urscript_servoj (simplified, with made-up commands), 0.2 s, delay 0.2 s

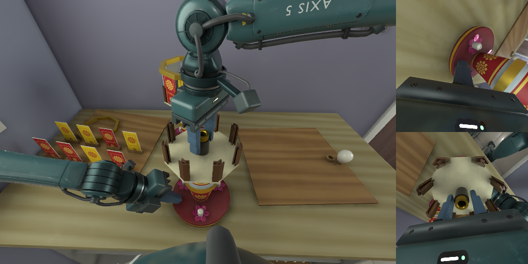R joints 124 10 -104 100 -57 79 22, 363 28 236, 0 0 -100, -87 49 0, 39. L joints 86 61 -118 137 -135 33 -62, 334 94 35, 27 -59 -76, 31 -70 65, 0. Torso joints 347. Base. Head 6 41. Camera 112 9 482, 75 8 -66, 11 -99 0
right: servoj([2.1715, 0.1714, -1.8117, 1.7406, -0.9965, 1.3750, 0.3793])
right: rq_move(165)
left: servoj([1.5038, 1.0587, -2.0621, 2.3889, -2.3483, 0.5708, -1.0820])
left: rq_move(255)
set_torso([0.347])
set_base([0.000, 0.000, 0.0000])
set_head([0.1102, 0.7215])

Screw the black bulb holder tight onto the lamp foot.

right: servoj([2.0466, 0.1902, -1.6777, 1.7377, -1.1122, 1.4946, -0.5238])
left: servoj([1.4965, 1.0496, -2.0629, 2.3816, -2.3528, 0.5756, -1.0760])
set_torso([0.346])
set_base([0.000, 0.000, 0.0002])
set_head([0.1089, 0.7215])
